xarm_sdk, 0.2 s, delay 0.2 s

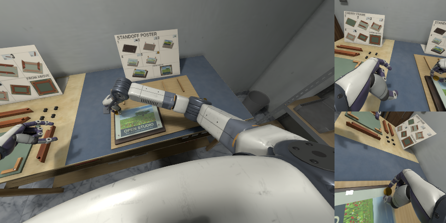R 527 167 67, 0 0 -100, 55 83 0, 16, tips 16 25 125, 15 67 126, 6 45 70, -10 42 61, -21 41 56. L 428 401 150, 28 -58 -77, -90 -44 0, 38, tips 11 -9 124, 21 -88 125, 5 -36 72, -9 -34 63, -20 -35 59. Base. Head -15 56. Camera 118 -18 585, 54 -14 -83, -26 -97 0
right.set_servo_cartesian([526.7, 166.7, 66.5, 179.9, -0.1, 146.4])
right.set_gripper_position(143)
right.move_thumb(16.3, 24.7, 124.8)
right.move_index(14.9, 66.7, 125.6)
right.move_middle(6.5, 44.9, 69.6)
right.move_ring(-10.0, 42.0, 61.3)
right.move_little(-21.4, 40.9, 55.6)
left.set_servo_cartesian([427.7, 400.9, 150.1, -179.9, -40.0, -63.9])
left.set_gripper_position(333)
left.move_thumb(11.2, -9.3, 124.0)
left.move_index(21.3, -88.0, 125.0)
left.move_middle(5.3, -35.8, 72.0)
left.move_ring(-9.0, -34.4, 63.0)
left.move_little(-20.3, -35.1, 58.7)
base.move(0.0, 0.0, 0.0)
head.move(-15.0, 56.1)

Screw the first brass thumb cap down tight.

right.set_servo_cartesian([526.9, 166.7, 66.2, 179.9, -0.1, 146.4])
right.set_gripper_position(54)
right.move_thumb(-2.0, 32.9, 124.9)
right.move_index(31.5, 58.9, 125.8)
right.move_middle(6.4, 44.9, 68.8)
right.move_little(-21.1, 40.9, 55.7)
left.set_servo_cartesian([427.7, 401.0, 150.0, -179.9, -40.0, -63.9])
left.set_gripper_position(329)
left.move_thumb(11.4, -9.3, 123.5)
left.move_index(21.7, -87.5, 125.4)
left.move_middle(5.4, -35.6, 72.4)
left.move_ring(-9.1, -33.9, 63.8)
left.move_little(-19.7, -35.2, 58.6)
base.move(0.0, 0.2, 0.0)
